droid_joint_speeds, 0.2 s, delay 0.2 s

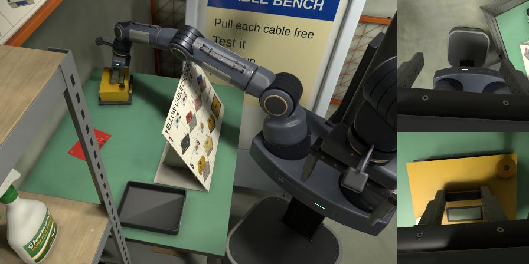R joints 75 59 -29 30 40 61 -51, 196 -880 84, 24 -23 -94, -69 -72 0, 49. L joints -32 25 3 55 -19 111 29, 437 89 510, 0 0 -100, 0 -100 0, 110. Torso joints 577. Base. Camera 828 98 987, -52 -42 -74, -66 75 4

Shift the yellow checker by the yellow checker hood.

[-0.44, -0.65, -0.15, 1.40, 0.14, -0.57, -0.47, 0.64, 0.00, -0.01, 0.00, 0.02, 0.00, -0.01, 0.00, 0.00, 0.003, 0.000, 0.000, 0.00]
